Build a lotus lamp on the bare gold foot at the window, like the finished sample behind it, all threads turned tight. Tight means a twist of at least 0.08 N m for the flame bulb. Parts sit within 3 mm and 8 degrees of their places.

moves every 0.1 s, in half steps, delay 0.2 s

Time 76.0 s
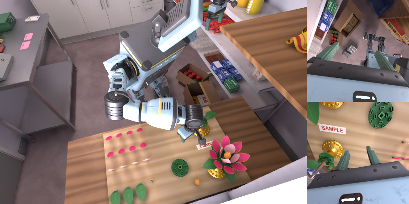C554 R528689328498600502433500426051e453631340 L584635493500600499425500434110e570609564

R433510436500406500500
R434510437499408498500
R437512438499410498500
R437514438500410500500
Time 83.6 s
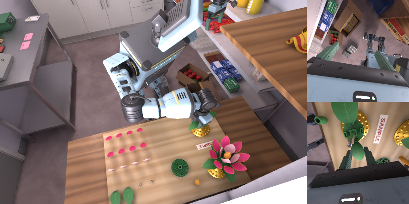C554 R545691351493600498553502415037e472635344 L584635493500600500425500434110e569608564

hold
R501500502500500500517
hold
R500500500
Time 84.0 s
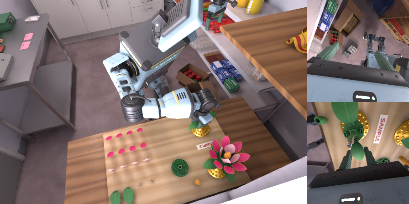C554 R545691351493600498553502415039e473635344 L584635493500600500425500434110e569608564

hold
R499494498
R496480495500498500500
R483474483500492500500
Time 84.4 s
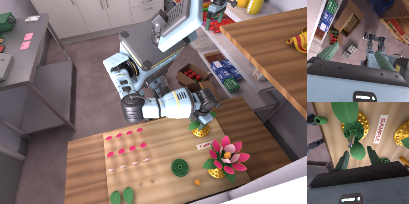C554 R545691351493600498553502415054e473635344 L584635493500600500425500434110e569608564

R457482460502480499500
R430492436502470499500e426504478
R412502419502464499500e410508478
R405508414502460499497e402516481
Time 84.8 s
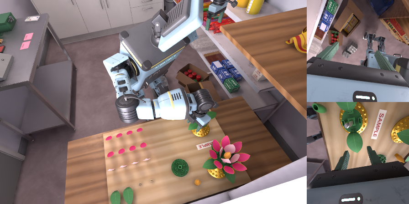C554 R536687343494600498565502424054e463634341 L584635493500600500425500434110e570609564

R403510411500458497500e402520487
R403512411500458497500e407522493
R403512411502458499500e416524498
R404514413502460499500e427522502
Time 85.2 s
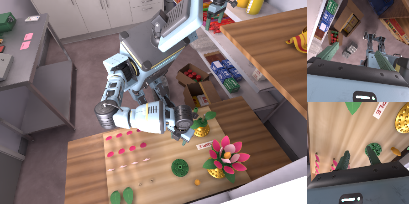C554 R514689323497600497585501447051e441638338 L584635493500600500425500434110e569609564

R404516410502460499500e433522506
R406516412502458499500e442518508
R404520413500458500500
R403520411500458500500
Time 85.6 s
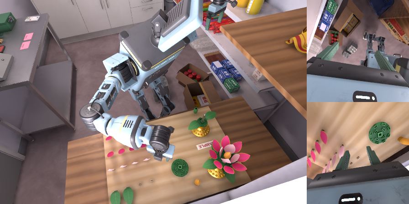C554 R493693304499600498597501476051e425643339 L584635493500600500425500434110e569608564

R403522411502458499500
R405524414503458500500
R412526419501460502500
R425526432500466500500
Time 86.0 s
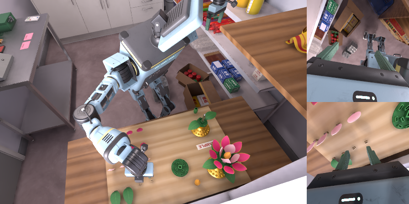C554 R471698285500600499600500507051e418648340 L584635493500600500425500434110e569609564

R447524450500476500500
R469518468500486500500
R489508486
R497504497498498501500
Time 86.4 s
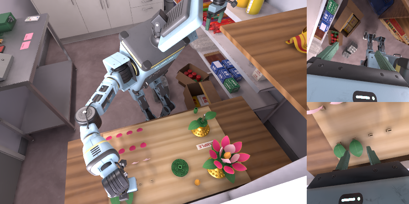C554 R459703273501600500597499526051e420650340 L584635493500600500425500434110e569609564

hold
hold
hold
R501514502
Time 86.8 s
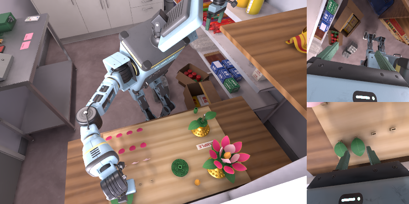C554 R458703273500600500596500527051e420650340 L584635493500600500425500434110e569608564

R500530503e496502501
R498536501
R500530500
R500518500
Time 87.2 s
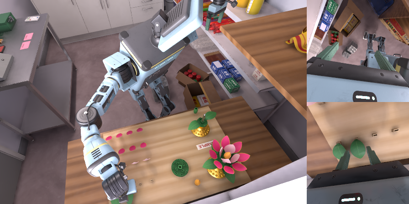C554 R458708273500600500596500526051e419651340 L584635493500600500425500434110e569608564

R500506500
hold
hold
R500500500500498500484
hold
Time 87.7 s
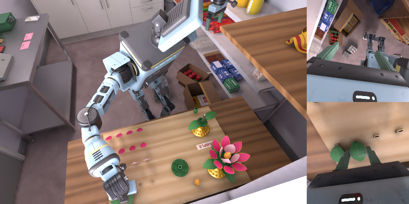C554 R458711273500600500596500526051e419652340 L584635493500600500425500434110e569608564

hold
R500500500
hold
hold
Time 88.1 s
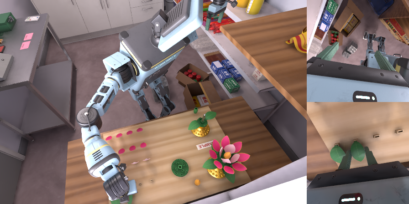C554 R458711273500600500596500527038e419652340 L584635493500600500425500434110e569608564

R502482499
R502466499
R506458501
R513458507
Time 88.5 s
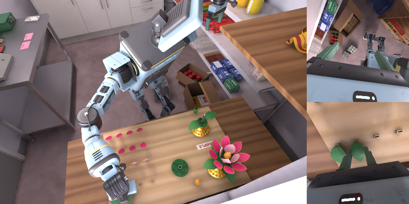C554 R458708273500600500596500527037e420651340 L584635493500600500425500434110e569608564

R540460524500498500500
R568462543499494498500
R588460558499492498500
R598460567498492501500
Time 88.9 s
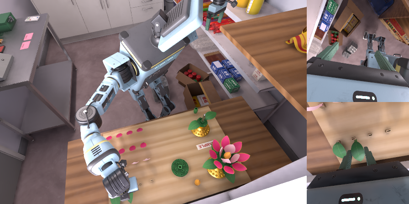C554 R465699277500600499596500528037e420648340 L584635493500600500425500434110e569608564

R605464572498492501500e530478496
R607466573499492498500e542472495
R607468573499492498500
R605470572499492498500
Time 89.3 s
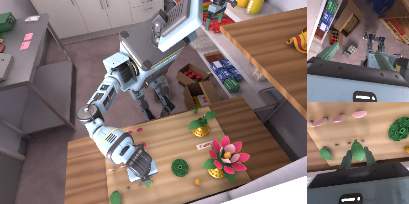C554 R487691291501600498594500534037e427643339 L584635493500600500425500434110e569609564

R607468573499492498500
R605476572500492500500
R607478576499490498500e577476503
R607478576499490498500e580478507
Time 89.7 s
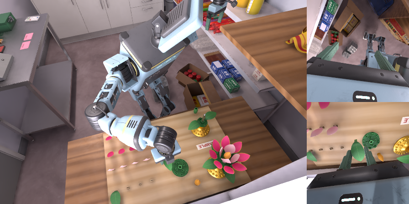C554 R510684307501600496592500540037e441639338 L584635493500600500425500434110e569609563

R606480577499492498500e584482512
R606488577499492498500e589482518
R606490577499492498500
R605496580499492498500
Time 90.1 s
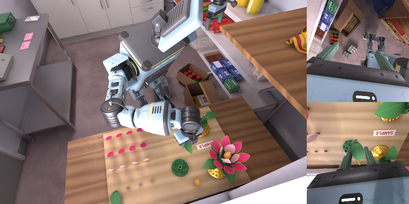C554 R534680324502600495589500546037e460634341 L584635493500600500425500434110e569609564

R598510577499492498500
R585520570497492497500
R554530551
R524534530
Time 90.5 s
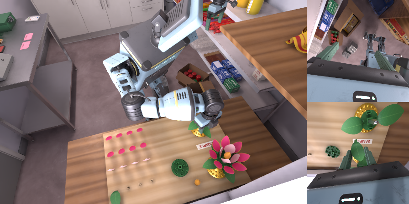C554 R557680341503600494586500552037e480634347 L584635493500600500425500434110e569609564

R507524512502498499500
R503510503
hold
hold
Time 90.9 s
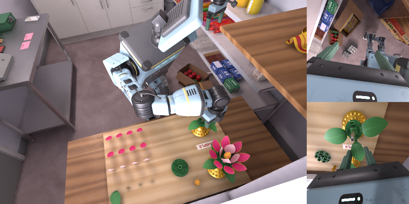C554 R562686347504600494585500553037e483636348 L584635493500600500425500434110e569609564

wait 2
R498502501
R498506501500502500500
R498510501498504501500
R497512500
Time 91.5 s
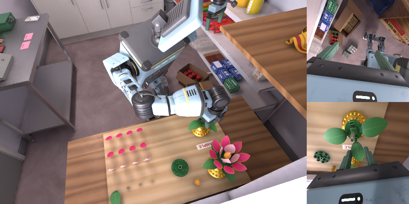C554 R562686347504600494585499553037e483636348 L584635493500600500425500434110e569609564

R500512497
R502510496
R502510499
R500510500
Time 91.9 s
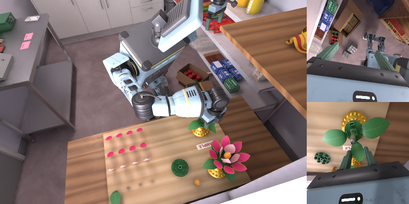C554 R562689347503600494585500552037e483638348 L584635493500600500425500434110e569609564

R500510500
R500508500
R500506500
R500506500
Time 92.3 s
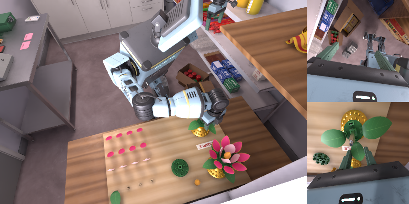C554 R562691347503600494585500552037e483639348 L584635493500600500425500434110e569609564

hold
hold
hold
R500498500499500498517
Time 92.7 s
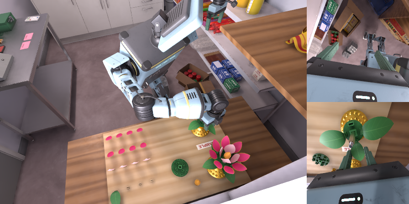C554 R562692347503600494585500552037e483639347 L584635493500600500425500434110e569609564

hold
hold
hold
R498492501
